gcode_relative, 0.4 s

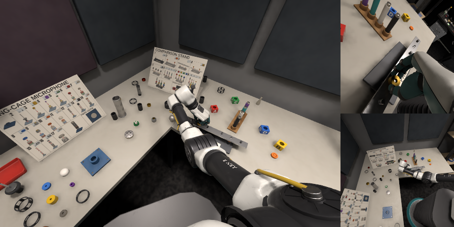R 503 -352 86, 1 -1 -100, -62 -78 0, 20, tips 17 28 125, 24 62 126, 6 64 125, -10 43 56, -22 41 51. Base. Head -18 48. Camera 70 -30 736, 63 -20 -75, -31 -95 0

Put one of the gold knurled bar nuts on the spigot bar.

G91 G1 X0.3 Y0.4 Z2.1 A-0.2 B-0.2 C1.2 S20.9
M100 (thumb) -0.1 -19.3 5.1
M100 (index) 2.9 13.7 4.4
M100 (middle) 0.7 11.1 4.0
